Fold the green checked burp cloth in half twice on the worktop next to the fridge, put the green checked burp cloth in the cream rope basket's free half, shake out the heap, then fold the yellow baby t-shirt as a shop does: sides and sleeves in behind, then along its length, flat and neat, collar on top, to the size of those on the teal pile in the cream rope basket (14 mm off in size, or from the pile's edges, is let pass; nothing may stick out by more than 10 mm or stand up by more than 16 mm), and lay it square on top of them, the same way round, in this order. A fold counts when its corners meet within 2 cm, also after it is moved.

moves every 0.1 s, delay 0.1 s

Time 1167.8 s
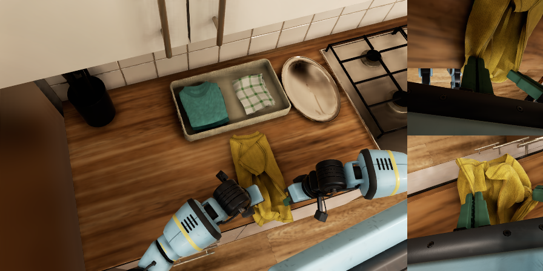C565 R566750304468594490410467472002e659683302 L538748304538591515586460532002e462712245

R508495503499500503500 L493496496
R509496504499500503500 L493497495
R509497504499500503500 L493498495
R508498503499500502500 L493499496
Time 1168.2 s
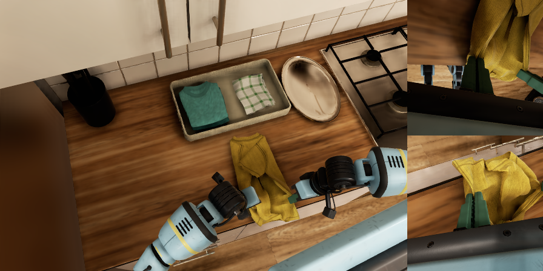C565 R570748306464593489411463473002e665684301 L535746302538591515586460532002e459712242

R506499502499500502500 L495499497
R504499501 L497500498
hold
R501500500
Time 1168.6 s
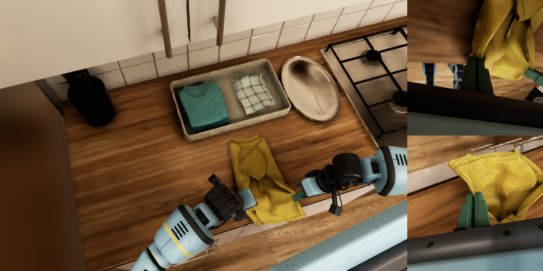C565 R572747307462592488412460473002e669686301 L533745301538591515585460532002e458712240

hold
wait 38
R501500501500500501500 L499498500500500499500
R502500502500499502500 L497497501501500498500
R503501503499498502500 L496496502501499497500
